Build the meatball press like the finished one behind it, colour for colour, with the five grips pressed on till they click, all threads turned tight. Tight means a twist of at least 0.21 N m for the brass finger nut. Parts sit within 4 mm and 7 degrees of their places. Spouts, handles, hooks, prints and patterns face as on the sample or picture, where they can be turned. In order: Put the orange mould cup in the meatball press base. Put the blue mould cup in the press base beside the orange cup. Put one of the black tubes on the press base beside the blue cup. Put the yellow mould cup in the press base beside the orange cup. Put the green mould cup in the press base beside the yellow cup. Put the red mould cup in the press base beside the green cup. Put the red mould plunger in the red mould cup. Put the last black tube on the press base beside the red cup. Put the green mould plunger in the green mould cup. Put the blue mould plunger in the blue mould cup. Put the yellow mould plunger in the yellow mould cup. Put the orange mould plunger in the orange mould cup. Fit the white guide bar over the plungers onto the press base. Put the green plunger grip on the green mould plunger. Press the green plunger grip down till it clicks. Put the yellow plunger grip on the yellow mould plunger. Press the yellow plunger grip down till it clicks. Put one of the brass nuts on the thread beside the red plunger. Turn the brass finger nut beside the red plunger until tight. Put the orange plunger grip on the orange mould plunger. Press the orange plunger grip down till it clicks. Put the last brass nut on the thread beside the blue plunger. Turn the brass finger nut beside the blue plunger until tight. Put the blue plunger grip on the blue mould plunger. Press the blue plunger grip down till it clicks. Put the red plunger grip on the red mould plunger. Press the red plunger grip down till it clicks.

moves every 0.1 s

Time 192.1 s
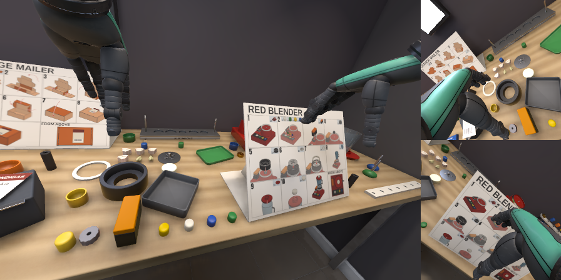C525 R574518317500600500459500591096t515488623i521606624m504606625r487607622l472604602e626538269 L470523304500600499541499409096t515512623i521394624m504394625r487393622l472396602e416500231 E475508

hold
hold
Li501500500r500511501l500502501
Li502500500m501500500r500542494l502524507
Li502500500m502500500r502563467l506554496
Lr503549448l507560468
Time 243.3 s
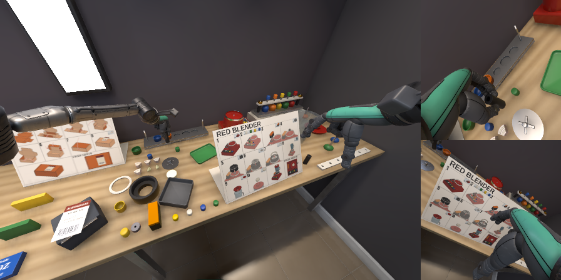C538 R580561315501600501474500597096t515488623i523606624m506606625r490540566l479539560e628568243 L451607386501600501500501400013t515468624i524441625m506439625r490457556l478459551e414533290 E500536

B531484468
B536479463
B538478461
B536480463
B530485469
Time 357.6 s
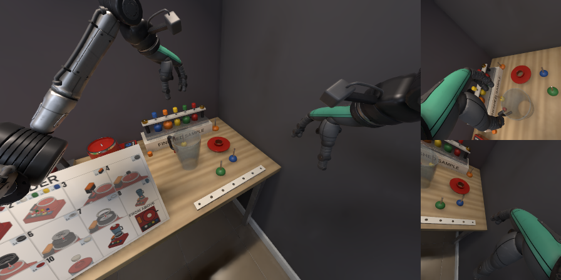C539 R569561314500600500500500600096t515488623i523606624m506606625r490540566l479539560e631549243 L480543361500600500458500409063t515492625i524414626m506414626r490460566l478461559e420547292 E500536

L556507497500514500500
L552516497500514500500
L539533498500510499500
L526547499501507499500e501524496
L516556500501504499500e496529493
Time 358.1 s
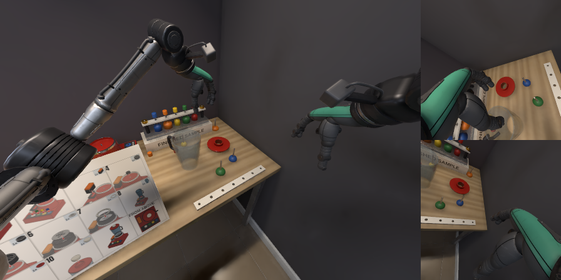C539 R569561314500600500500500600096t515488623i523606624m506606625r490540566l479539560e631549243 L500558360500600500442500418063t515492625i524414626m506414626r490460566l478461559e430552295 E500536

L514557500500504499500
L516557499500504500500
L517556499500504500500
L517556499500504500500
L516556500500504500500
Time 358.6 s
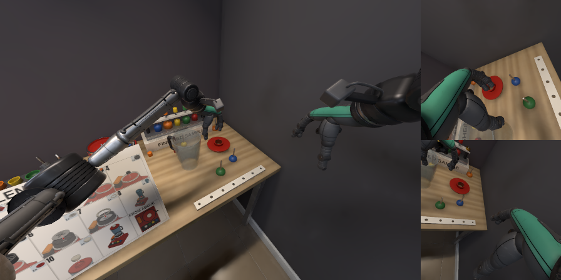C539 R569561314500600500500500600096t515488623i523606624m506606625r490540566l479539560e631549243 L508586359500600500437500423063t515492625i524414626m506414626r490460566l478461559e431565291 E500536

L516556500500505500500
L516557500501504500500
L516555499501504499500
L515552499500504499500
L511541499500503500500
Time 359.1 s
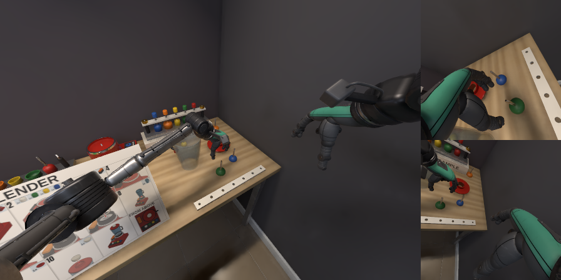C539 R569561314500600500500500600096t515488623i523606624m506606625r490540566l479539560e631549243 L516613359500600500431500428063t515492625i524414626m506414626r490460566l478461559e436576287 E500536

L509530499500502500500e506506497
L505515500
hold
hold
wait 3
L500509500
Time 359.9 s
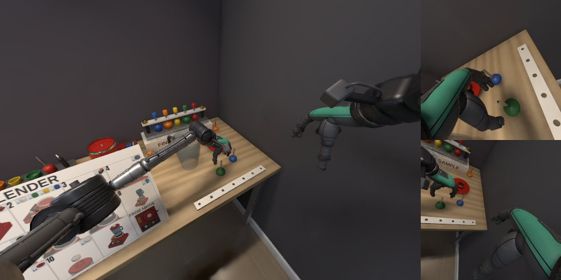C539 R569561314500600500500500600096t515488623i523606624m506606625r490540566l479539560e631549243 L518619359500600500430500428063t515492625i524414626m506414626r490460566l478461559e438578286 E500536

L500519500
L500528500
L500529500
L500528500501500500500
L500525500
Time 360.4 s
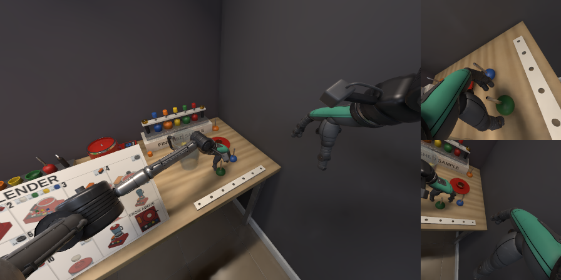C539 R569561314500600500500500600096t515488623i523606624m506606625r490540566l479539560e631549243 L518632359500600500430500429063t515492625i524414626m506414626r490460566l478461559e440582284 E500536

L500523500
L500522500
L501521500
L500517500
L500511500
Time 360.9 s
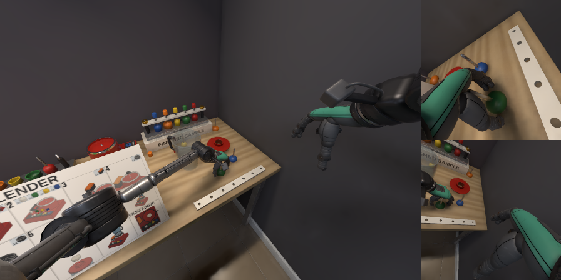C539 R569561314500600500500500600096t515488623i523606624m506606625r490540566l479539560e631549243 L518641359500600500430500429063t515492625i524414626m506414626r490460566l478461559e442584282 E500536

L500504500
hold
Lt501498500i500501500m500503500
Lt501493500i500507500m500509500
Lt501489500i500510500m500512500
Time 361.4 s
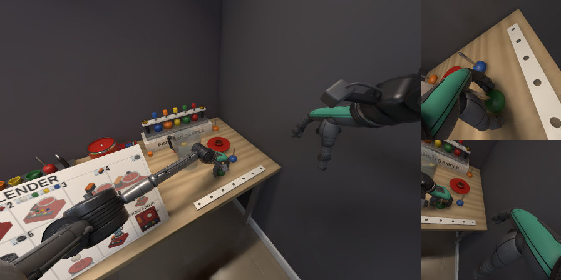C539 R569561314500600500500500600096t515488623i523606624m506606625r490540566l479539560e631549243 L518643359500600500430500429056t515490625i524418626m506420626r490460566l478461559e443585282 E500536

Lt500489500i500511500m500507500
Lt500490500i500505500m500506500
Lt500501499m500501499
Lt500497499i500502499m500503499r500500499
Lt501492499i500505499m500505498r500500497l501500497
L500499500t501488499m500506499
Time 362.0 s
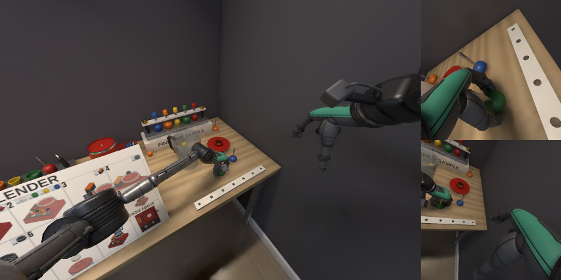C539 R569561314500600500500500600096t515488623i523606624m506606625r490540566l479539560e631549243 L518643359500600500430500429045t515486624i524426625m506426625r490460565l479461559e443584282 E500536

L500494500m500504499r500500497
L500486500t501487498i499506499m500506499r500500497l501500498
L500477500m500507498l501500498
L500472499i499507499r500500497l500500498
L500472500l500500498
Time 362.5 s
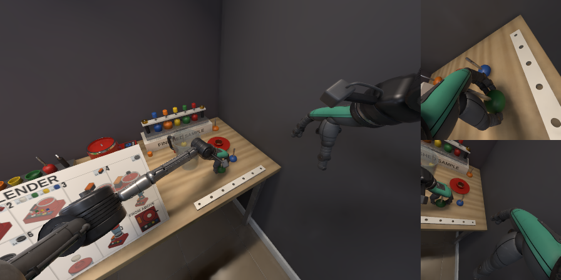C539 R569561314500600500500500600096t515488623i523606624m506606625r490540566l479539560e631549243 L518637359500600501430500429043t515484624i524426625m506427625r490460561l479461555e441583283 E500536

L500476500r500499497l500500498
L500486500
Ll500499498
Lr499499498
hold
hold
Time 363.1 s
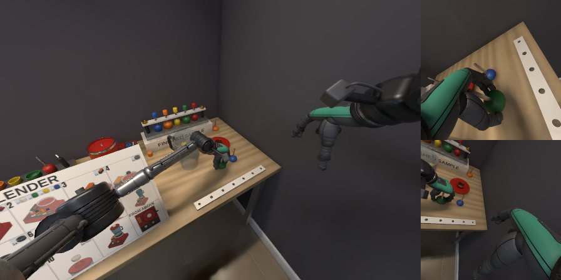C539 R569561314500600500500500600096t515488623i523606624m506606625r490540566l479539560e631549243 L518630359500600500430500428043t515485624i524426625m506427625r490459557l479460552e440582284 E500536

L496488499500499500500t500488499r500498499l500499499
R499501501t500503501i500494501m500497500 L492475498500498500500
R496506507t500508501i500489501m500492500 L487460498500497500500e483488505
R492513515t500512501i500486501m500488500 L484452497500496500500
R488521526t500511500i501488500m500488500 L482447497500495500500
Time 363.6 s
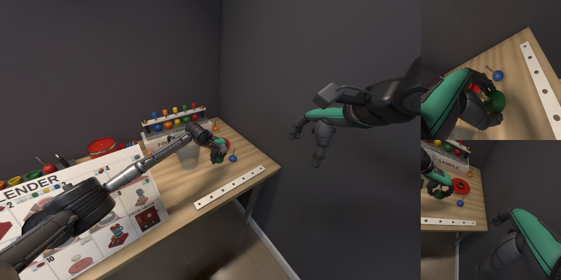C539 R567563317500600500500500600085t515496624i523594626m506598625r490540566l479539560e629552247 L514616358500600501433501426043t515485625i524427625m506427625r490457556l478459551e434578285 E500536

R484527533t500511500i501490500m500488500 L482446497499494500500
R482531537t500506500i500496500m500490500 L482445497499495500500
R481533538t500507500i500497500m500495500 L482444496499495500500
R481533538501500500500t500505500i500498500 L481444496500495500500
R481533538t501519499i499490499m500493499r500501498l500500498 L482444496500495500500
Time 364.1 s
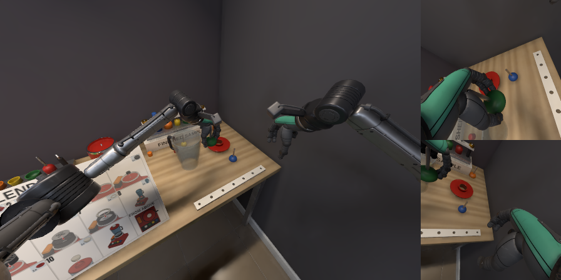C539 R559578335500600499500501600061t515508624i524584626m506585625r490540566l479539560e619565260 L505589356501600501440501420043t515485625i524427625m506427625r490457556l478459551e427570288 E500536

R482533538t500504500i500498500m500498500r500501500l500500499 L482445496500495501500
R482533539t500497500i500502500 L481446496499494501500e493474508
R482533539m500503500r500500501l501500501 L476450495499493500500
R481533539501500501500 L469456494499491500500
R481533539i500501500 L458472492499488500500
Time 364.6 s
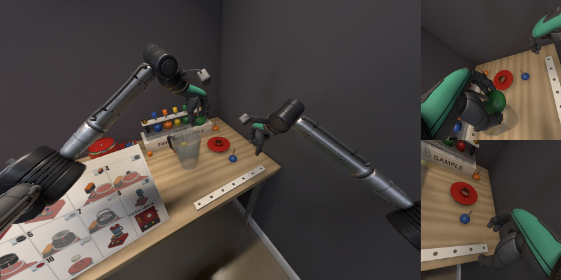C539 R549595354500600499499501600058t515511624i524583625m506584625r490541566l479539559e606573271 L493564354500600500450500413043t515485625i524427625m506427625r490457556l478459551e422559290 E500536

R481532539 L449487491500485500500
R482533539 L444498490500484500500
R482533539 L443500489500484500500
R483532538 L443500489499483500500
R484529535 L443500490499483500500
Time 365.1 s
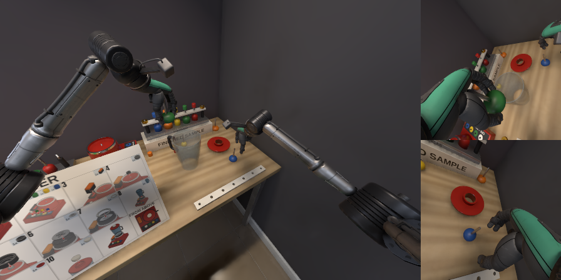C539 R540612373500600499499501600059t515510624i524584625m506584625r490540566l479539560e591577280 L467560349501600501475501403043t515485625i524427625m506427625r490457556l478459551e406559281 E500536

R487523528 L445500490499484501500
R491516519 L449500490500485501500e472494473
R496508510 L459500492500488500500
R500503504 L471499494500491500500
L485500497
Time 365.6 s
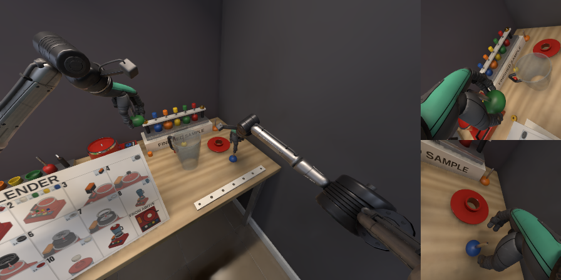C539 R536619382500600500499500600059t515510624i524584625m506584625r490540566l479539560e582576285 L444561345501600501498501400043t515485625i524427625m506427625r490457556l478459551e394558269 E500536

Lt501487498m500506499
hold
hold
hold
hold
hold
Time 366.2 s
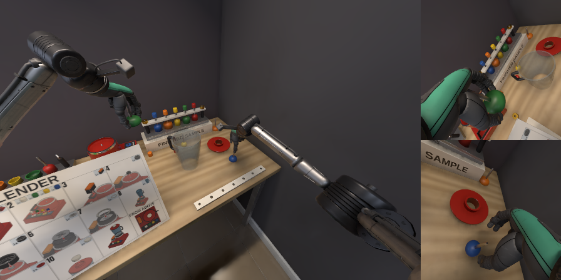C539 R536619382500600500499500600059t515510624i524584625m506584625r490540566l479539560e582577284 L442561345500600500499500400043t515485624i524427625m506427625r490457556l478459551e393558268 E500536

L501499499
hold
hold
hold
R501509500
R503518500
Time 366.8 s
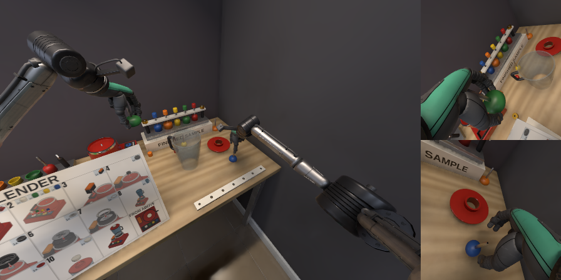C539 R537620382500600500499500600059t515510624i524584625m506584625r490540566l479539560e582577284 L443561345500600500499500400043t515485624i524427625m506427625r490457556l478459551e393558268 E500536

R504527500
R504528501e499505497
R503528501
R503524500
R501522500
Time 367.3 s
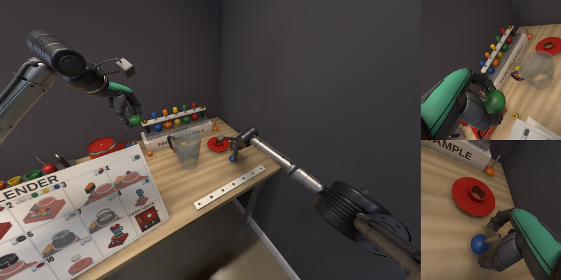C539 R538634382500600500499500600059t515510624i524584625m506584625r490540566l479539560e580579283 L443561345500600500499500400043t515485624i524427625m506427625r490457556l478459551e393558268 E500536

R500522500
R499520500
R500518499
R501511500
R500504500
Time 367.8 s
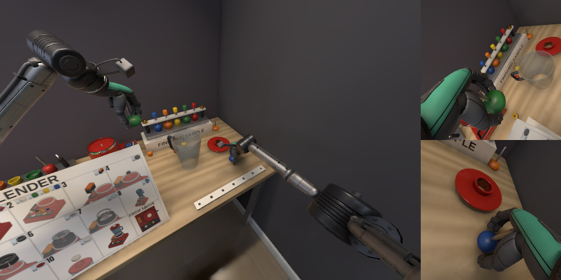C539 R538642382500600500499500600059t515510624i524584625m506584625r490540566l479539560e577582282 L443560345500600500499500400043t515485624i524427625m506427625r490457556l478459551e393558268 E500536

hold
R500501500500500500500t500503500i500497500m500498501
Rt500509500i500491500m500492501
Rt500512500i500488500m500489501
Rt500511500i500490500m500488500
Rt500503500m500495500
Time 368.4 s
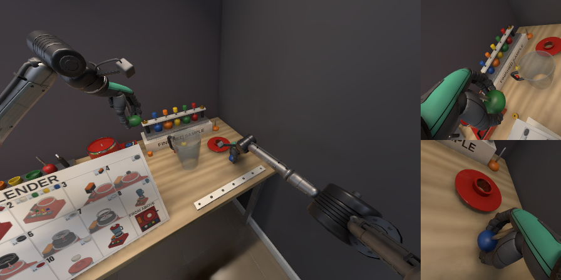C539 R538642382500600501499499600040t515518625i524574626m506574625r490540566l479539560e577582282 L443561345500600500499500400043t515485624i524427625m506427625r490457556l478459551e393558268 E500536

R501502499t500499500i500498500m501500500 Lt502488498
Rt500504499i499496499m500499499r500500499l500500499
Rt501509499i499495499m500497499r500500497l500500498
R501501499t501512498i499494499m500496499l500500497
R501495499r500500497
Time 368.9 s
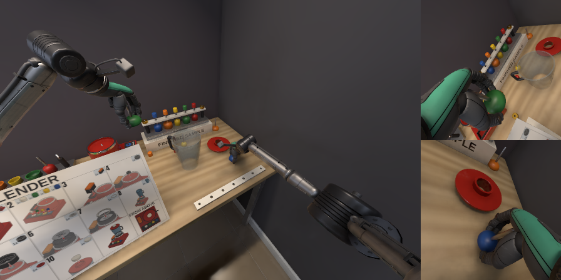C539 R538642382500600500499500600039t515519624i524573626m506572625r490540564l479539558e578582282 L443560345500600500499500400043t516485624i524427625m506427625r490457556l478459551e393558268 E500536

R500488499t500512498i499492499m500496499r500500497l501501497
R500478500m500495499r500500497
R500472500r500500497l501501498
R501471500t501512498r500500497l500500498
R500476499
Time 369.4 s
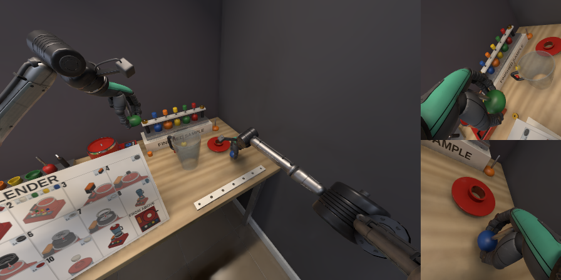C539 R538632382500600500499500600038t515519624i524573626m506572625r491540560l479540554e580580283 L443560345500600500499500400043t516485624i524427625m506427625r490457556l478459551e393558268 E500536

R500486500r500501497l500500498
Lt500487499
hold
Rt502512498r499501499l500501499
hold
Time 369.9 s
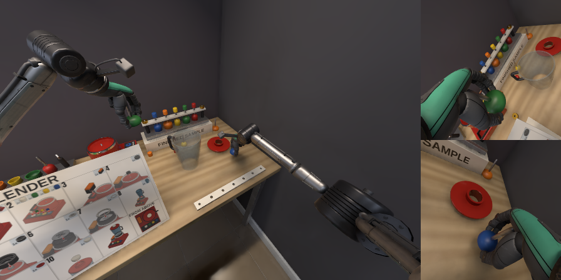C539 R538629382500600500499500600038t515519624i524573626m506572625r491541557l479540552e581579283 L443561345500600500499500400043t516485625i524427625m506427625r490457556l478459551e393558268 E500536

R502493497
R507484494
R513471490e522493496
R518461485
R521453482
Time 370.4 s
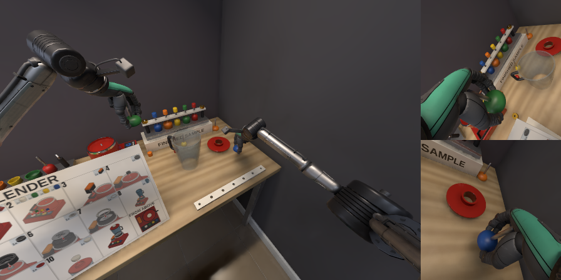C539 R543619378500600501499499600038t515519624i524573626m506572625r490542556l478541551e589577281 L443560345500600500499500400043t516485625i524427625m506427625r490457556l478459551e393558268 E500536

R523451481 Lt499488498i499506499
R523449481
R523449481
R522450482
R522452482499501499500
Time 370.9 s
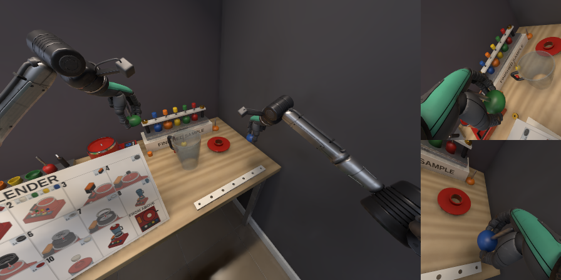C539 R553597370500600501499499600038t515519624i524573626m506572625r490542556l478541551e601571277 L443560345500600500499500400043t515485624i524427625m506427625r490457556l478459551e393558268 E500536

R519458485
R515467488
R509479492e509490498
hold
R501498499
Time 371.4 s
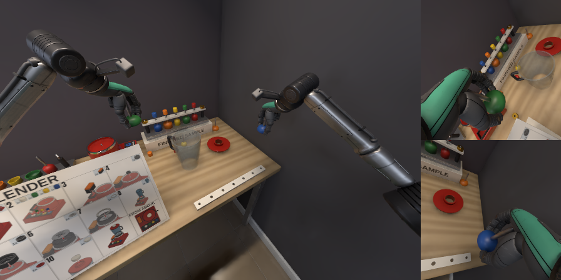C539 R560580364500600500500500600038t515519624i524573626m506572625r490542556l478541551e607565276 L443560345500600500499500400043t515485624i524427625m506427625r490457556l478459551e393558268 E500536

hold
Lt501487498
hold
B499503500
B497509500
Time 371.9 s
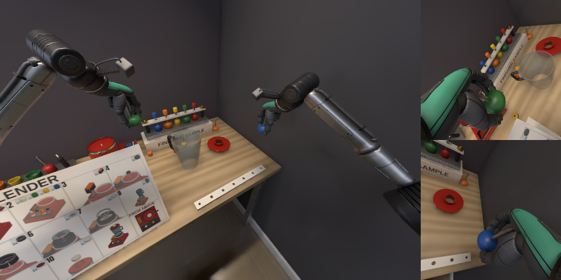C539 R560580364500600500500500600038t515519624i524573626m506572625r490542556l478541551e606565276 L442560345500600500499500400043t515485624i524427625m506427626r490457556l478459551e393558268 E500536

B495516500
B493523501
B490529501
B488535501
B486539501
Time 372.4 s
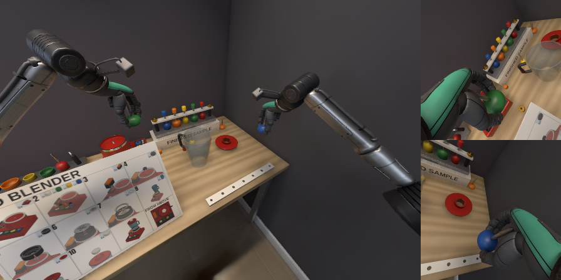C539 R560580364500600500500500600038t515519624i524573626m506572625r490542556l478541551e608565276 L443560345500600500499500400043t515485624i524427625m506427626r490457556l478459551e395558269 E500536

B486544501
B484548501
B483551501
B482553502
Lt502488499 B482555502
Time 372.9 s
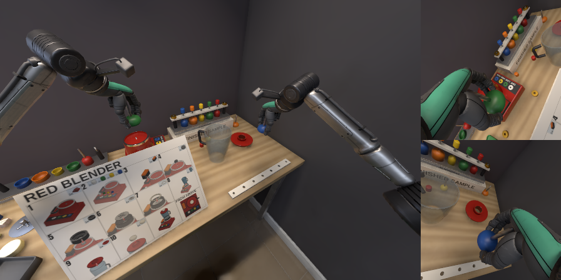C539 R560580364500600500500500600038t515519624i524573626m506572625r490542556l478541551e609565277 L443560345500600500499500400043t515485624i524427625m506427626r490457556l478459551e396558269 E500536

B482555502
B482554501
B482553501
B483551501
B484548502
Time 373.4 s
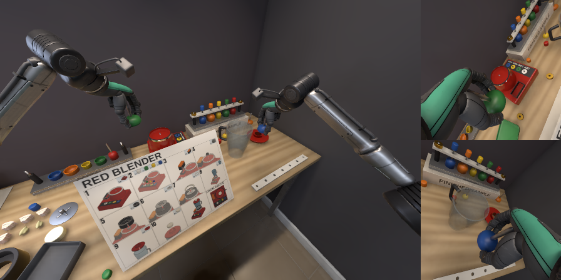C539 R560580364500600500500500600038t515519624i524573626m506572625r490542556l478541551e609565277 L443560345500600500499500400043t516485625i524427625m506427626r490457556l478459551e396558269 E500536

B486544501
B487539501
Rt500512498i500492498m500497499r500501499l500501500 Lt500487498 B489534501
B490528501
B492522500
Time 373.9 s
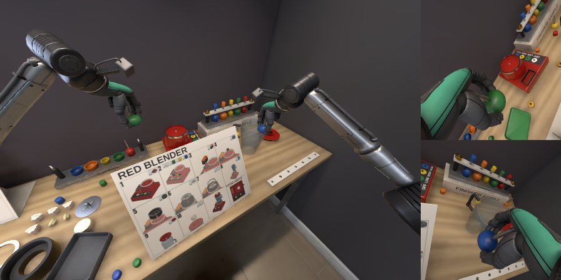C539 R560580364501600500500500600038t514519624i525573625m506572625r490543556l478542551e608565276 L443560345500600500499500400043t516485624i524427625m506427626r490457556l478459551e395558269 E500536

B495515500
B498508501
hold
Rt502512498m499496499
hold
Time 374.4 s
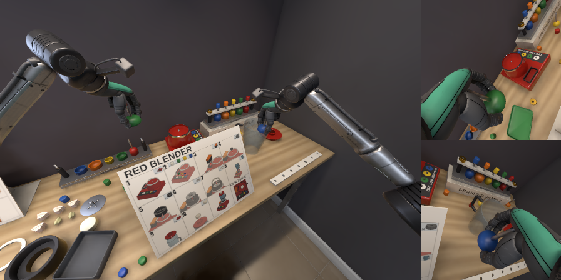C539 R560580364500600500500500600038t514519624i525573625m506572625r490543556l478542551e606565276 L443560345500600500499500400043t516485624i524427625m506427626r490457556l478459551e393558268 E500536

hold
hold
hold
hold
Lt499488498
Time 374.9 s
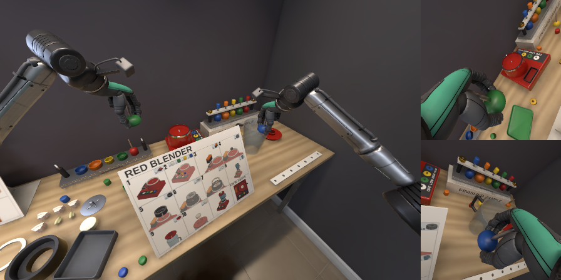C539 R560580364500600500500500600038t515519624i525573625m505572625r490543556l478542551e607565276 L443560345500600500499500400043t516485624i524427625m506427626r490457556l478459551e394558268 E500536

hold
Rt503512498
L498501500
L492508504500498500500
L484517510500495500500
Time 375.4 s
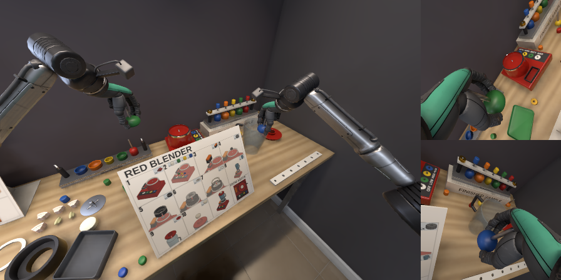C539 R560580364500600500500500600038t516519624i525573625m505572625r490543556l478542551e606565276 L441562346500600500501500400043t514485624i524427625m506427626r490457556l478459551e393558268 E500536

L475528516500493500500
L469536520500491500500t501487499
L465540521500490500500
L464541522500490500500
L463540522501490500500
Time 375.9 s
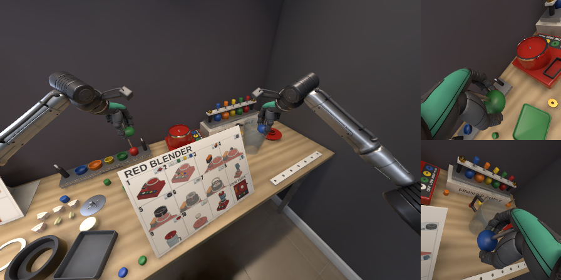C539 R560580364500600500500500600038t516519624i525573625m505572625r490543556l478542551e606565276 L425581356500600500516499401043t515485625i524427625m506427626r490457556l478459551e391562262 E500536

L464541522501490500500
Rt500512498 L464541522500490500500
L464541523500490500500
L464541523501489500500
L464541523501489500500
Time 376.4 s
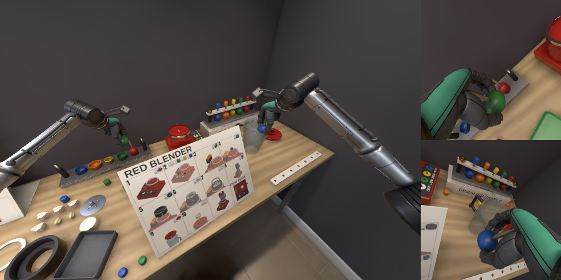C539 R560580364500600500500500600038t515519624i525573625m505572625r490543556l478542551e606565276 L407601367501600500534500406043t515485625i524427625m506427626r490457556l478459551e393567262 E500536

L464541522501490500500
L465540523501490500500
L466540522500490500500
L468538521500490501500t502487498
L474530517501492501500
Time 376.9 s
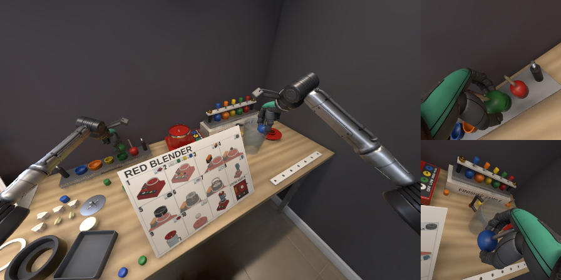C539 R560580364500600500500500600038t515519624i525573625m505572625r490543556l478542551e606565276 L389621378501600499549499413043t515485625i524427625m506427626r490457556l478459551e402571270 E500536

L482521513501495501500
L491510507501497500500
hold
hold
Ri498492498m501497500
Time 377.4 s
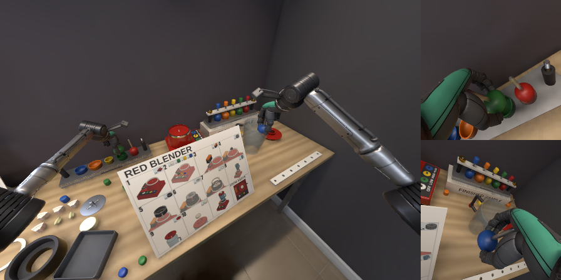C539 R560580364500600500500500600038t515519624i525573625m505572625r490543556l478542551e606565276 L386625380501600500552500415043t516485624i524427625m506427626r490457556l478459551e406571275 E500536

hold
L500503499500500501500
L501509498
L501512498
L501512499
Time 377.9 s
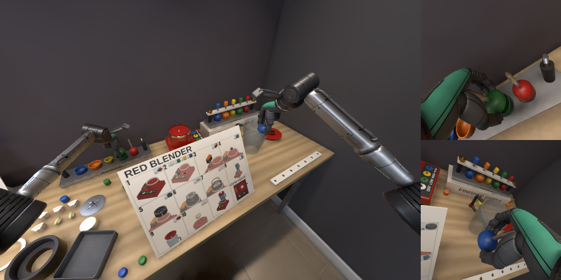C539 R560580364500600500500500600038t515519624i524573625m506572626r490543556l478542551e606565276 L386629380500600500552500415043t516485624i524427625m506427626r490457556l478459551e406572274 E500536

L501508499
L501504500
hold
L500499500t500488498m500507498
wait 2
L500500500
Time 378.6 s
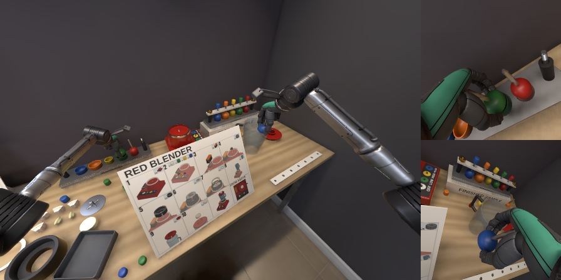C539 R560580364500600500500500600038t515519624i524573625m506572626r490543556l478542551e606565276 L386631380500600500552500415043t516485624i524427625m506427625r490457556l478459551e407572274 E500536

L500502500
L501503500
L500503500
L500504500
L500503500
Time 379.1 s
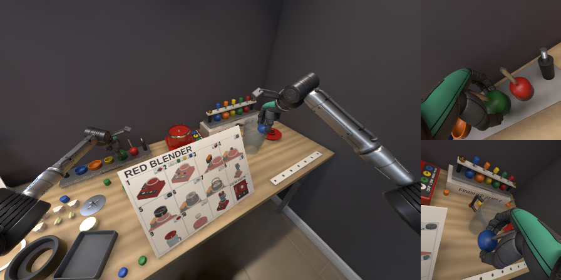C539 R560580364500600500500500600038t515519624i524573625m506572626r490543556l478542551e606565276 L386632380500600500552500415043t516485624i524427625m506427625r490457556l478459551e408573275 E500536

L500502500
hold
hold
hold
Lt500494499i500503499m500503499
Lt500499500i500501500m500501500
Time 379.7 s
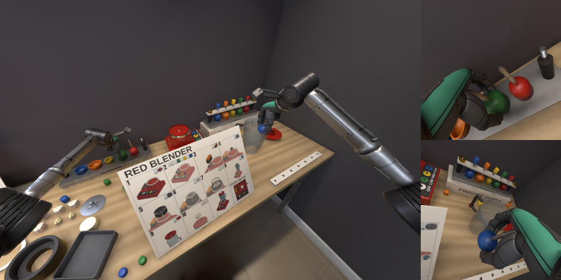C539 R560580364500600500500500600038t515519624i524573625m506572626r490543556l478542551e606565276 L386633380500600500552500415043t515485624i524427625m506427625r490457556l478459551e408573275 E500536

Lt500501500i500499500m500499500
Lt500501500i500498500m500498500
Rt502512499i499492499m500496499 Lt500502500i500497500m500497500
Lt500502500i500497500m500497500
Lt500507500i500491500m500490500r500501504l500500502
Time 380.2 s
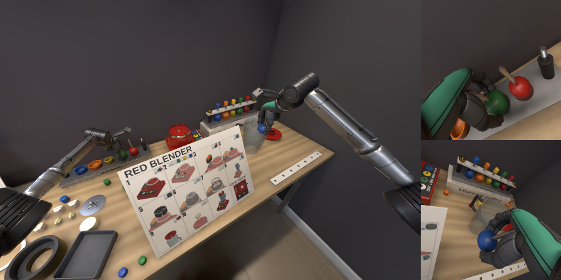C539 R560580364500600500500500600038t516519625i524573625m506572626r490543556l478542551e606565276 L386633380500600500552500415050t515488624i524423625m506424626r490457556l478459551e408573275 E500536

Lt500506500i500491500m500490500l500501503
Lt500503500i500493500r500502507l501502506
Ll500501504
Lr500499503l500500503
Lr500500502l500500502
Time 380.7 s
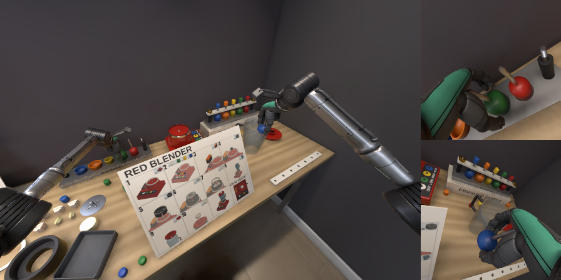C539 R560580364500600500500500600038t516519625i524573626m506572626r490543556l478542551e606565276 L386633380500600500552500415064t515493624i524414625m507414626r490459563l478460557e408573275 E500536

L500495499r500500502
L500486499
L500476499r500501501l501500501e491492497
L501469500r500501501e490489498
L501466500
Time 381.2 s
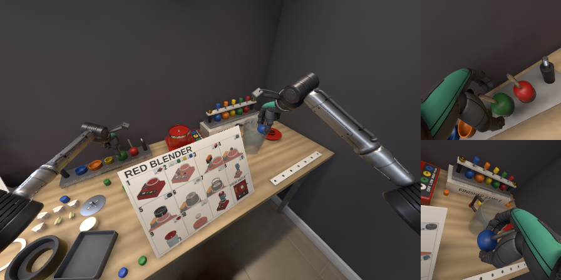C539 R560580364500600500500500600038t516519625i524573626m506572626r490543556l478542551e606565276 L386627380500600500552500415064t515493624i524414625m506414626r490460565l479461559e405570274 E500536

L501467500499501500500l500500501
L500469500
L500474500
L500483499500500500500
hold
